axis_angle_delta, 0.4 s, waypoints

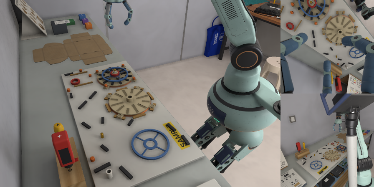R 446 -260 359, -1 0 -100, -30 95 0, 73, tips 0 -52 147, 35 20 143, -35 20 143. Base. Camera 644 650 678, -25 -76 -60, -95 32 0

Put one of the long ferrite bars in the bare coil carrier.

position: 7.6 3.0 -4.8; rotation: 0.01 -0.09 1.00 7.0; gripper: 3.9; thumb: 0.0 1.8 -1.2; index: -1.5 -0.8 -1.0; middle: 1.5 -0.8 -1.0
base: 0.0 0.0 0.0
